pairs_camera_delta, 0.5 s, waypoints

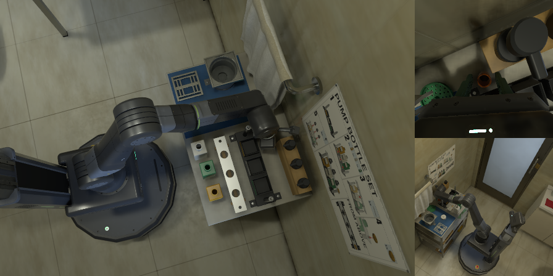R 220 0 1217, 26 20 94, -3 98 -20, 51. Camera 1984, 0 -20 -98

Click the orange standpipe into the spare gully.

position x=+1 y=+1 z=+0 rotation rx=+0.0 ry=-0.1 rz=+0.0 grip=-51
